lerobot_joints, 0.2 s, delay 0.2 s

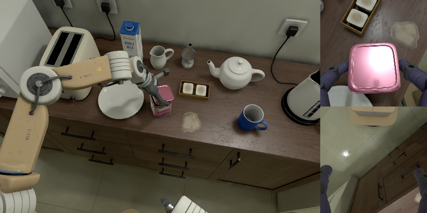R joints 151 -17 -125 80 -39 63 109, 345 16 248, 0 0 -100, 0 100 0, 126, tips 0 -74 146, 0 74 147. L joints 122 44 -134 72 -48 20 -161, 571 423 130, 42 -11 -90, -26 -97 0, 75, tips 0 46 146, 0 -45 146. Torso joints 442. Camera 301 32 952, 25 38 -89, 82 -57 -1
{"right_j1.pos": 151.3, "right_j2.pos": -16.6, "right_j3.pos": -124.6, "right_j4.pos": 80.3, "right_j5.pos": -39.4, "right_j6.pos": 63.3, "right_j7.pos": 109.2, "right_grip.pos": 100, "right_thumb_x.pos": 0.0, "right_thumb_y.pos": -74.4, "right_thumb_z.pos": 146.1, "right_index_x.pos": 0.0, "right_index_y.pos": 73.6, "right_index_z.pos": 146.7, "left_j1.pos": 122.4, "left_j2.pos": 43.8, "left_j3.pos": -133.7, "left_j4.pos": 72.2, "left_j5.pos": -48.3, "left_j6.pos": 20.2, "left_j7.pos": -160.6, "left_grip.pos": 59, "left_thumb_x.pos": 0.0, "left_thumb_y.pos": 46.0, "left_thumb_z.pos": 145.6, "left_index_x.pos": 0.0, "left_index_y.pos": -45.1, "left_index_z.pos": 146.3, "t1.pos": 441.9}

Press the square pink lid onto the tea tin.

{"right_j1.pos": 151.2, "right_j2.pos": -16.6, "right_j3.pos": -124.7, "right_j4.pos": 80.2, "right_j5.pos": -39.3, "right_j6.pos": 63.3, "right_j7.pos": 109.1, "right_grip.pos": 100, "right_thumb_x.pos": 0.0, "right_thumb_y.pos": -74.4, "right_thumb_z.pos": 146.1, "right_index_x.pos": 0.0, "right_index_y.pos": 73.6, "right_index_z.pos": 146.8, "left_j1.pos": 123.6, "left_j2.pos": 53.6, "left_j3.pos": -132.2, "left_j4.pos": 84.2, "left_j5.pos": -43.0, "left_j6.pos": 10.2, "left_j7.pos": -160.2, "left_grip.pos": 47, "left_thumb_x.pos": 0.0, "left_thumb_y.pos": 13.6, "left_thumb_z.pos": 138.7, "left_index_x.pos": 0.0, "left_index_y.pos": 3.0, "left_index_z.pos": 132.3, "t1.pos": 441.9}
